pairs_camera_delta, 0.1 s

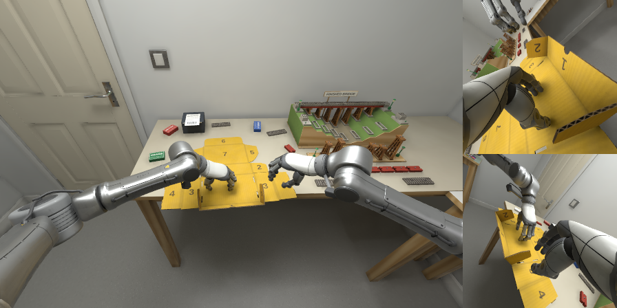R 161 90 656, -26 59 77, -78 -60 20, 30, tips 15 28 134, 25 74 136, 6 74 135, -11 74 131. L -45 134 773, 0 63 78, -99 11 -8, 60, tips 12 -12 134, 26 -88 135, 6 -88 136, -11 -89 131. Base. Camera 1480, 0 -75 -66

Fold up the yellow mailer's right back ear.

R: position x=+17 y=-21 z=+35 rotation rx=-1.6 ry=-4.0 rz=-6.8 grip=-1 thumb thumb_x=+0 thumb_y=+0 thumb_z=-1 index index_x=-1 index_y=+0 index_z=+0 middle middle_x=+0 middle_y=+0 middle_z=+0 | L: position x=-3 y=+11 z=+6 rotation rx=-0.6 ry=-0.2 rz=+0.4 thumb thumb_x=+0 thumb_y=+1 thumb_z=+0 index index_x=+2 index_y=+1 index_z=+0 middle middle_x=+0 middle_y=+0 middle_z=+0 | base forward=+0 left=+0 turn_left=+0.0
